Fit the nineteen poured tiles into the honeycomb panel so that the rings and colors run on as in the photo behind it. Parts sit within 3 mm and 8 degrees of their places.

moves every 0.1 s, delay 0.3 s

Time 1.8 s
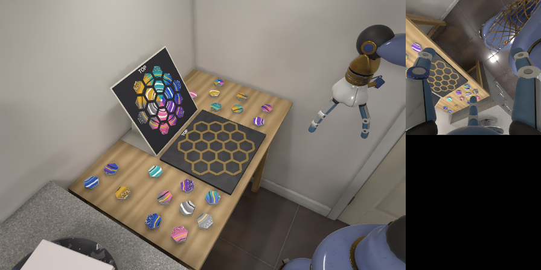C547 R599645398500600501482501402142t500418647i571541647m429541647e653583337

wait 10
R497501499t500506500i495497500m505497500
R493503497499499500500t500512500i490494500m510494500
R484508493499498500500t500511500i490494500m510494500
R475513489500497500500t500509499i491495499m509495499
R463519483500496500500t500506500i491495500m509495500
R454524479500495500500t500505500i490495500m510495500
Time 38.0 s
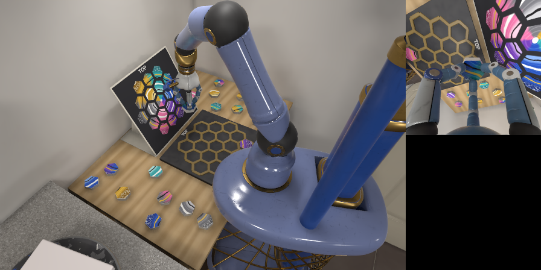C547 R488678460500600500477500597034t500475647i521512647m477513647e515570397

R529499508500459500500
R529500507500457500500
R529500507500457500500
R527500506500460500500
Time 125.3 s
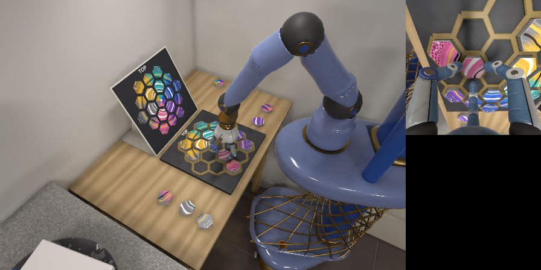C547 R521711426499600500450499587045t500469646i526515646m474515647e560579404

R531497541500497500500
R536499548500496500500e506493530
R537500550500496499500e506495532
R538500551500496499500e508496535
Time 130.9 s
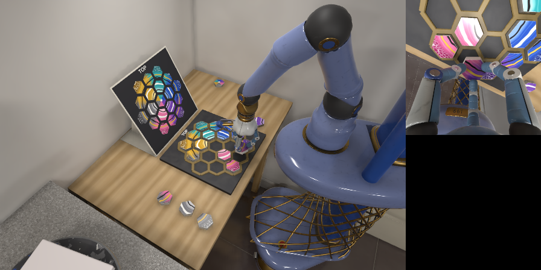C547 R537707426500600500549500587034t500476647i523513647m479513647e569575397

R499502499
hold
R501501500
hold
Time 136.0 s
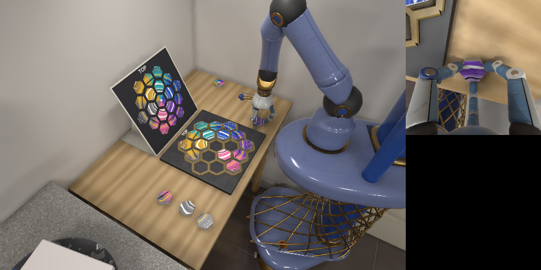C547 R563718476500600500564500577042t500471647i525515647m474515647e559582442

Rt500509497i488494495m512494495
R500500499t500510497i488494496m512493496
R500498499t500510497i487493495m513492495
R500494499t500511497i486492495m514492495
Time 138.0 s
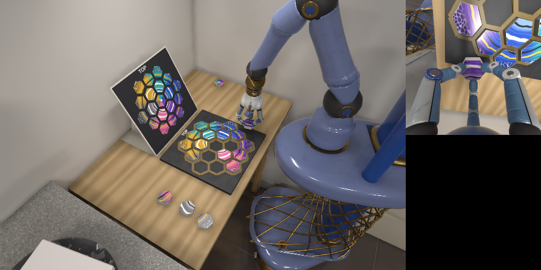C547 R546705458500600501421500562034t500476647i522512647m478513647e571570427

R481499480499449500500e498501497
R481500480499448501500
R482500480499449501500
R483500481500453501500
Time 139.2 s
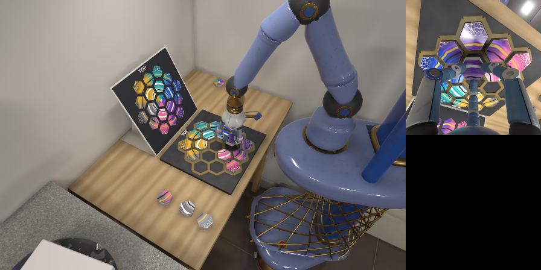C547 R529708439500600500448500415034t500476647i522512647m478513647e566573428

hold
hold
hold
hold
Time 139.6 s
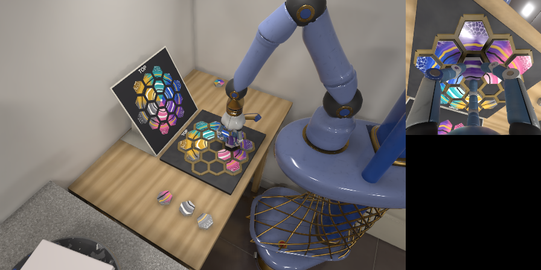C547 R528709439500600500449500414034t500476647i522512647m478513647e565574428

R500505499
R500509499500499501500
R500510499
R501508500
R500506500
R500506500t500512495
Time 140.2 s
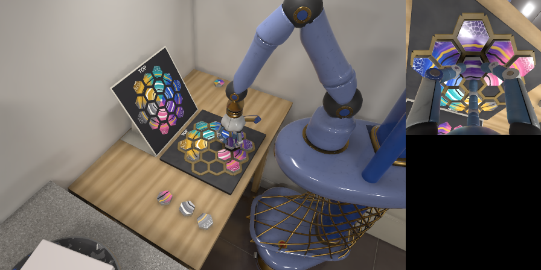C547 R528712439499600500449500414034t500476647i522512647m478513647e563576429

R500504500t500508497i489494495m511493495
R500502500t500500499i497499498m503498498
R500501500t500495500i503502500m497502500
R500499500t500494500i504503500m496502500
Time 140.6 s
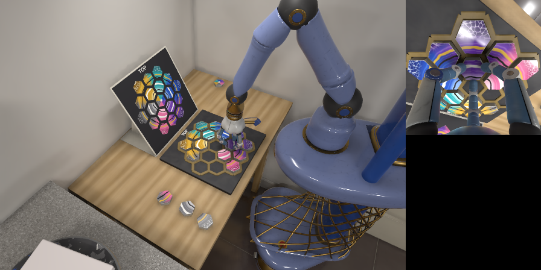C547 R529714439499600500449500414034t500476647i522512647m478513647e561577429

R500495500t500493500i505503500m496503500
R500492500t500496500i503502500m497502500
R500488503500501499500t500499500
R499486508t500501500
R498486519500503499500
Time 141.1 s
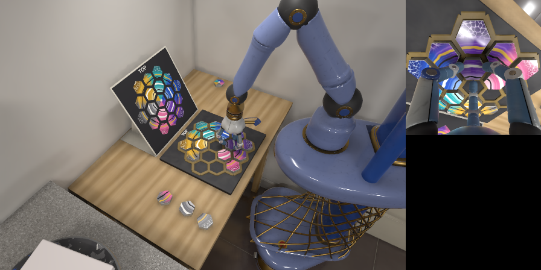C547 R528713439499600500449500414044t500469646i526515647m474515647e562576429

R498489530500505499500t500498500i502501500m498501500
R496494544500507500500t500498500
R496498555500509500500
R495500562500510500500
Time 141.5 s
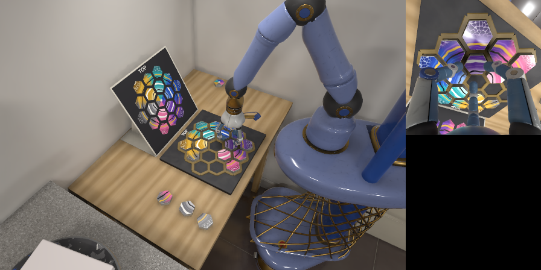C547 R528708444500600500447500415045t500470646i526515647m473516647e566574432

R495500566500511500500e494512528
R495500567500511500500
R495500568501511500500
R495500568501511501500
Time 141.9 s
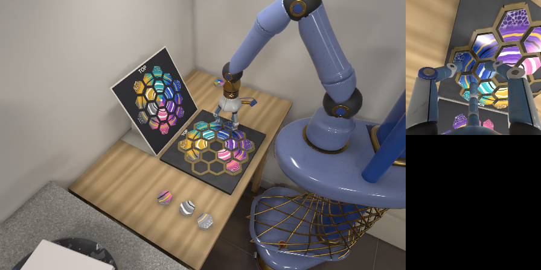C547 R527707467501600500436500423049t500468646i528516647m472517647e565578443

R495500568501511501500
R495500567501511500500
R494500567501511500500
R494500567501511501500
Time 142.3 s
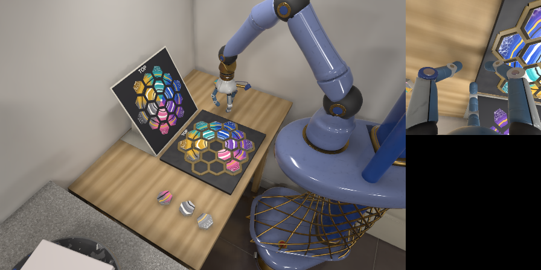C547 R525707495501600499425500434049t500468646i528516647m472517647e563586457

R495500568501511501500
R495500563501510501500
R495502555501509501500
R496509543501507501500
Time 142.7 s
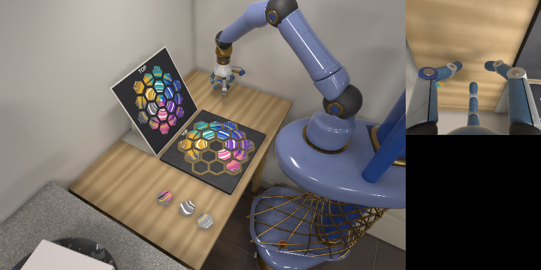C547 R524707524501600499415500447049t500468646i528516647m472517647e561600471

R497515532501505501500
R498514519501503500500
R499509510501502500500
R499504504
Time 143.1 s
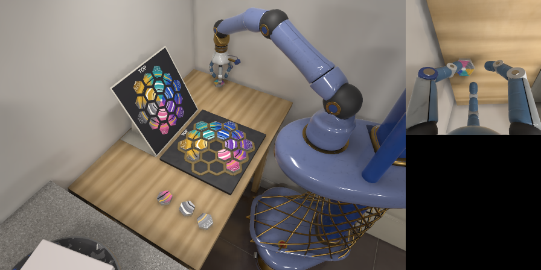C547 R522709545501600499410500457049t500468646i528516647m472517647e561617482

R499502502
hold
hold
hold
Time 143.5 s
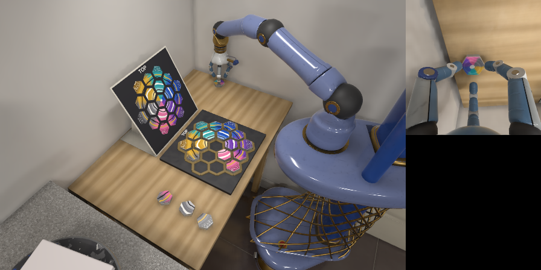C547 R522712549501600500409501459049t500468646i528516647m472517647e561621484

R499505500500500501500
R499511501500501501500
R499513501
R499510500
R500508500
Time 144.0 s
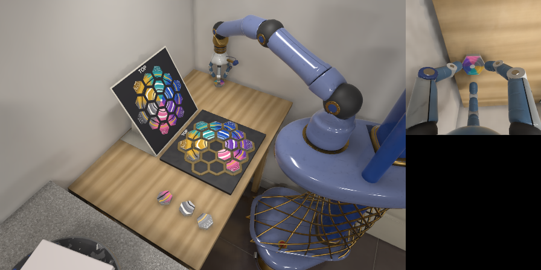C547 R522714549500600500409500459049t500468646i528516647m472517647e561623484

R500505500t500502500i497498500m503498500
Rt500508500i493496500m507496500
Rt500512500i489494500m510494500
R500500500t500499500i500500499m510494500
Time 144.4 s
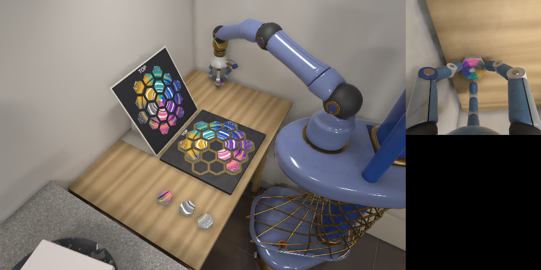C547 R522718549500600500408500460049t500468646i528516647m472517647e560625485

Rt500501499i496497498m503498498
Rt500507498i489494496m509495496
Rt500510498i487493496m509495496
R501500500t500510497i487492495m510494496
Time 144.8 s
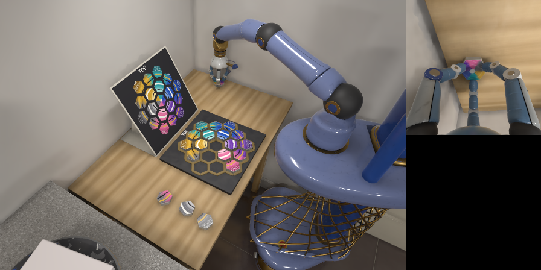C547 R521718549500600500408500460035t500474647i524514647m479512647e560625485

R500499500t500510496i486491494m512494495
R500495500t500511496i485490494m513493494
R500489499t500509497i488491495m510495496
R500483496
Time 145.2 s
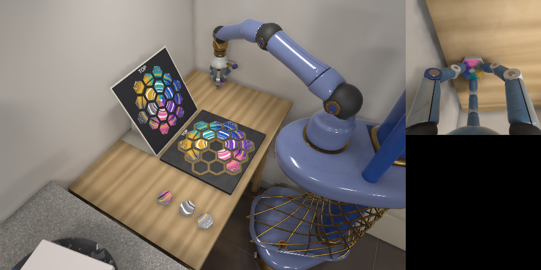C547 R522718549500600500408500460034t500475647i522514647m479512647e560625485

R500480492500501500500
R499478482500502500500
R498480470500503500500e495463477
R497483456500505500500i488491494m511494495
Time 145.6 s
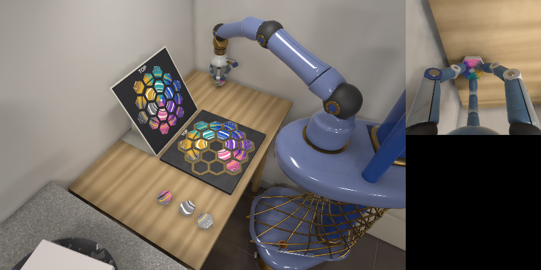C547 R521713548500600500408500460034t500475647i522514647m479511647e561619483

R496486445500506499500t500511496i486490494m512494495
R497492437499507499500i485490493m514493494
R496497433499507499500t500512495i484489492m514492493
R496500431499507499500
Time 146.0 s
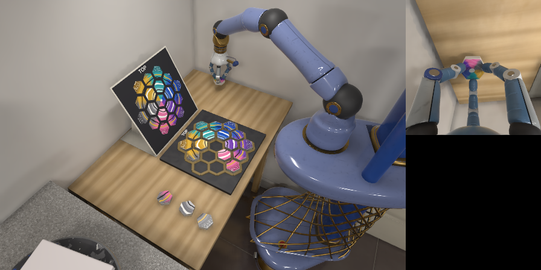C547 R520706534499600501406499466034t500475647i522514647m479511647e559602471

R495500431499508499500
R496500431499508499500
R496499432499507499500
R496499432499507499500
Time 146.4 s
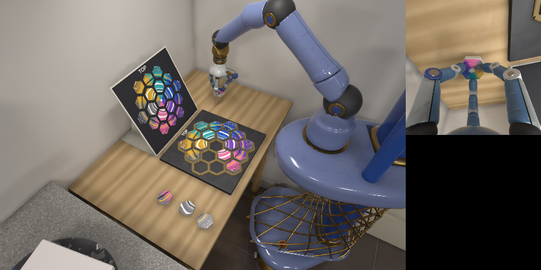C547 R518704507499600501403500475034t500475647i522514647m479511647e558589455

R496500432499508500500
R496500432499508500500e500489460
R496500433499507499500e500491460
R496500438500506499500
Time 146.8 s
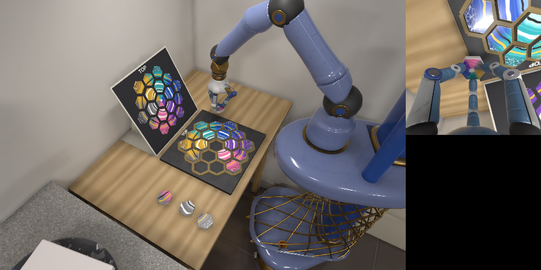C547 R516704478500600501401500486034t500475647i522514647m479511647e559581439

R497501445500506499500
R498503457499505500500
R498507469499504500500
R499509481t500511496i486491494m512494495
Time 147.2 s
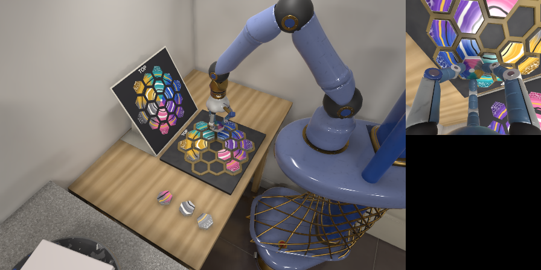C547 R514704452500600501400500496034t500475647i522514647m479511647e559578424

R499508490t500509497i488492495m510495496
R500506495
R500504498
R500503499
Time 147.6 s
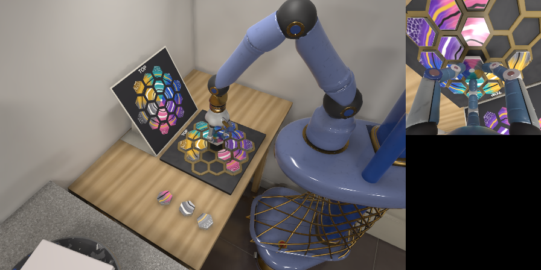C547 R513707440500600501400500501034t500475647i522514647m479511647e557579419

hold
hold
hold
R499506502
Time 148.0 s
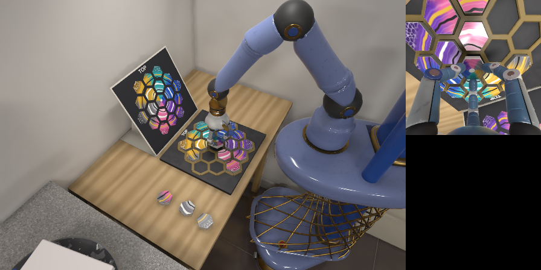C547 R513709439500600500400500501034t500475647i522514647m479511647e557580419

R498512503500501500500
R498512502
R499508501
R500506500
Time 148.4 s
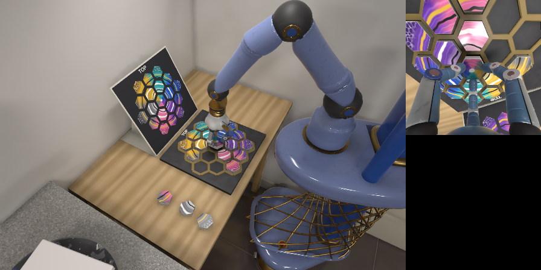C547 R512712440500600500400500502034t500475647i522514647m479511647e555581420

R500506500
R500504500t500506498i492494496m507497497
Rt500500499i499498498m500501499
Rt500496500i503500500m495504500
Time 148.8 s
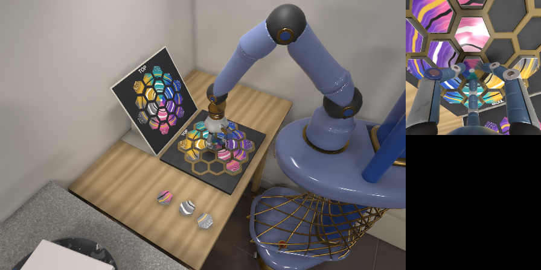C547 R512714440500600500400500502034t500474647i522514647m479511647e553583421

R500501500t500495500i504501500
R501497500t500495500i505501500m494504500
R501493499t500495500m497502500
R499488497t500498500i502501500m499501500
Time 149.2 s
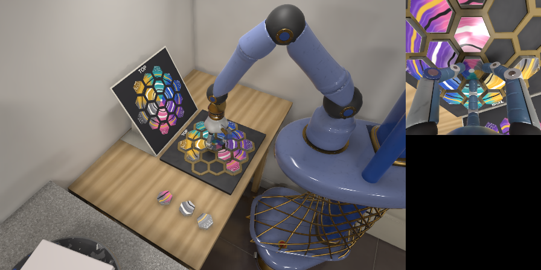C547 R512715440500600500400500502038t500473646i523514646m476514646e553583421

R495485494500501499500t500501500i500500501
R489486487500502499500i499500500
R483489479500503500500t500499500i501501500m498501500
R475494469500505500500
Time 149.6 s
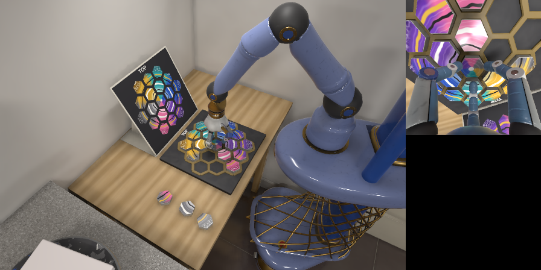C547 R512710438500600500400500502046t500469646i527515647m474515646e555581419

R469498461500507500500
R464500455500507500500
R462500452500507500500
R461500451500508500500
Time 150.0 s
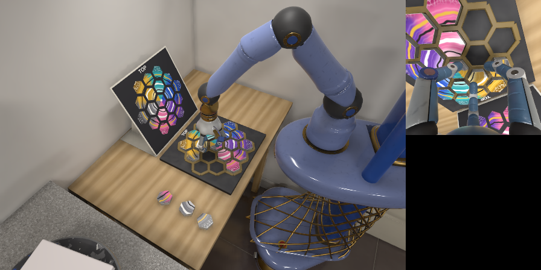C547 R502707427500600500400500509048t500468646i528516647m472516646e553583411

R461500451500508501500
R461500451500508501500e487527472
R462500452499507501500e486530474
R464501455499507501500
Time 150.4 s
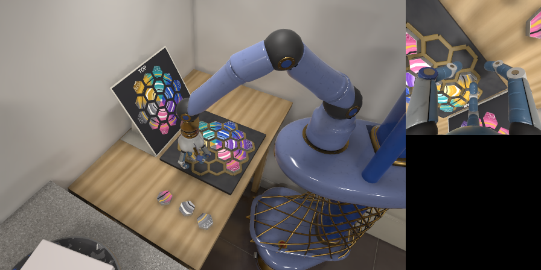C547 R485707406501600501402501520049t500468646i528516647m472516646e547592400

R468502461500506501500
R475508469500505501500
R482513478499504501500
R488513487
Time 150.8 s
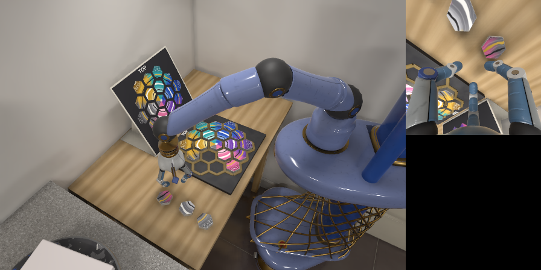C547 R469708386501600501405501531049t500468646i528516647m472516646e541606390

R493509494
R497504497
R499501499
hold
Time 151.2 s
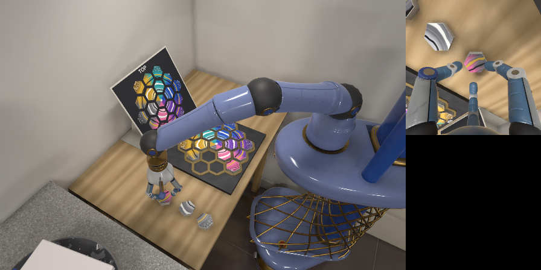C547 R464713381500600500406500533049t500468646i528516647m472516646e538615388

hold
hold
hold
R499505500500501500500
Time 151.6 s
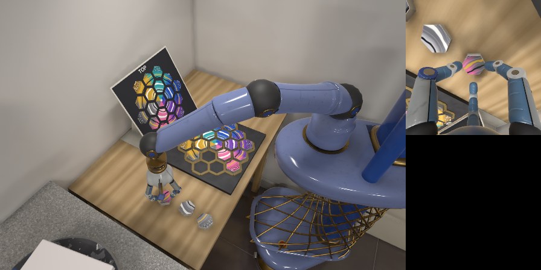C547 R464713381500600500406500533049t500468646i528516647m472516646e538615388

R499510499
R499512499
R499510500
R499507500
R500505500t500502500i498499500m502499500
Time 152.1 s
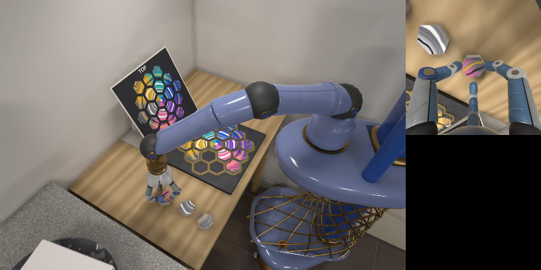C547 R464716380500600500406500534049t500468646i528516647m472516646e537617388

Rt500508500i493496500m507496500
Rt500511500i490494500m510494500
Rt500512500i489494500m510494500
Rt500503499i495497498m504498498
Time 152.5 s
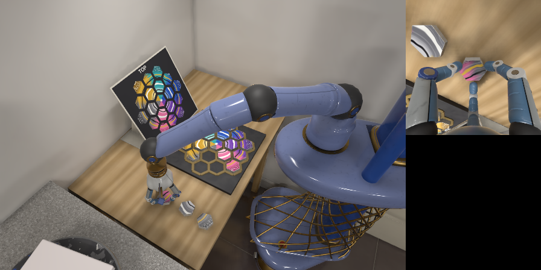C547 R464718380500600500406500534044t500470646i526515647m473515646e536619388

Rt500506497i491495496m509495496
Rt500507496i489494494m510494495
R500500501t500508497i488493495m512494496
R500498501t500509496i487493494m513493495
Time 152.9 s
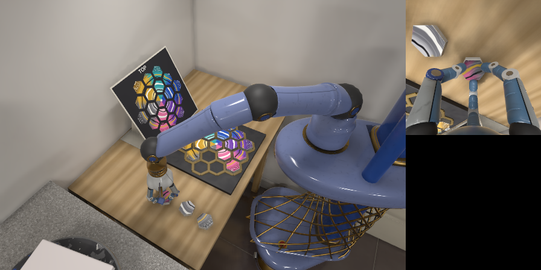C547 R464718380500600500406500534034t500476647i522513647m477513647e536618388

R500494500t500510496i486492494m514493494
R501489500t500511495i485492493m515492493
R503484502500501500500
R506480504500502500500
R513478509500505500500
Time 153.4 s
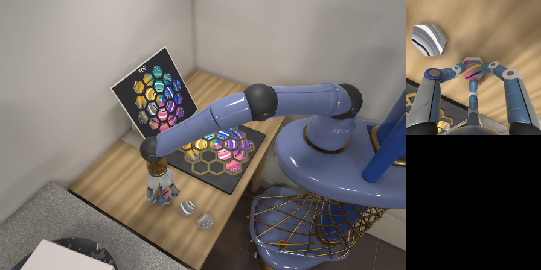C547 R464716380500600500406500534034t500476647i522512647m477513647e537617388

R521479514501509500500
R531483520501513499500
R539488526500517499500
R545494530500519499500
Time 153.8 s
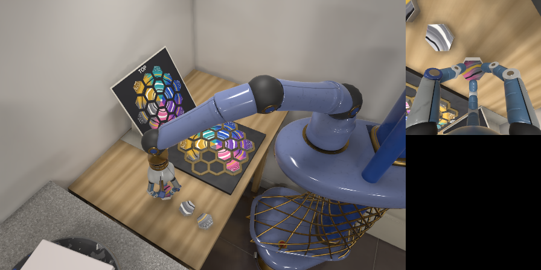C547 R468708383499600500408500539034t500476646i522513647m477513647e542607388

R548497531501520499500
R548499532501521499500
R548500532500521499500
R545500530500519499500e520480506
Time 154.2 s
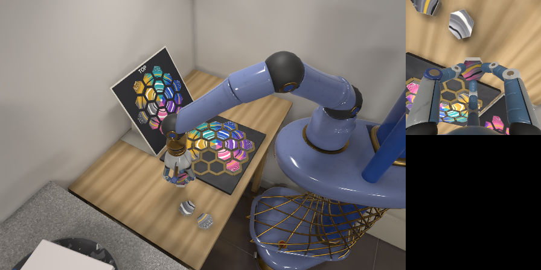C547 R484704394499600500420500560034t500476646i522513647m477513647e551591390

R540500527501517499500e517484505
R531504521501514499500e510490505
R523507516501510499500
R514509509500506499500
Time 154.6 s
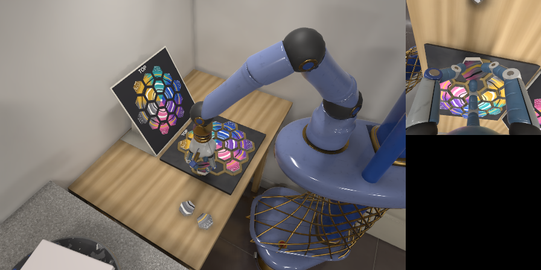C547 R503704406499600499440500580034t500476646i522513647m477513647e560582394

R507508505500503499500
R503506503
R501504501
R501503500
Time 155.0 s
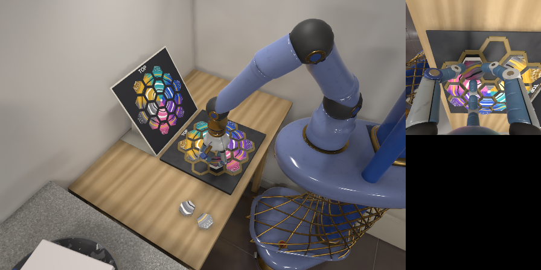C547 R512707412500600500451500587034t500476646i522513647m477513647e560581396

R500502500
R500500500500501500500
hold
R500500500
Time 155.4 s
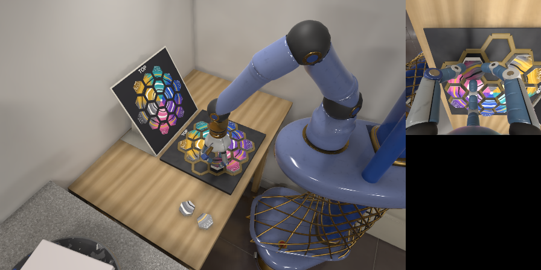C547 R513709412500600500451500587034t500476646i522513647m477513647e559582396

hold
hold
R499505500501500500500
R498509500502500500500
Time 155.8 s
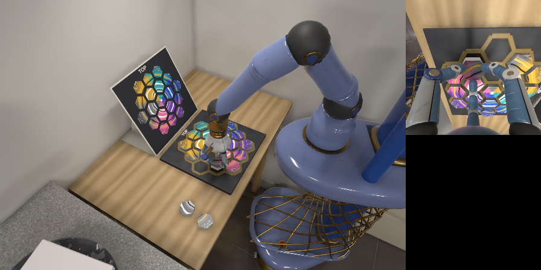C547 R513709412500600500452500588034t500476646i522513647m477513647e559582396

R498510500
R500508500
R500507501
R500506500t500511496
